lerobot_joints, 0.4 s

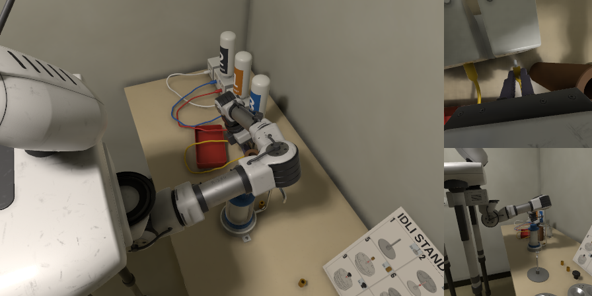R joints 7 102 -106 104 84 -91 93, 668 263 47, 26 -31 -91, 0 -95 32, 12. Torso joints 667. Base. Camera 287 -384 968, 25 59 -77, 93 -38 2
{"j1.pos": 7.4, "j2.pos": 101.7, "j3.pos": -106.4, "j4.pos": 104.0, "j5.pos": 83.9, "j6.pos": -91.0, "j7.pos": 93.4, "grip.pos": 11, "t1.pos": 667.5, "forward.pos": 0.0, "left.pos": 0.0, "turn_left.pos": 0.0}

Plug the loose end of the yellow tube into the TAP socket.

{"j1.pos": 7.2, "j2.pos": 101.5, "j3.pos": -106.7, "j4.pos": 102.5, "j5.pos": 83.1, "j6.pos": -90.8, "j7.pos": 92.5, "grip.pos": 0, "t1.pos": 667.5, "forward.pos": 0.1, "left.pos": 0.0, "turn_left.pos": 0.0}
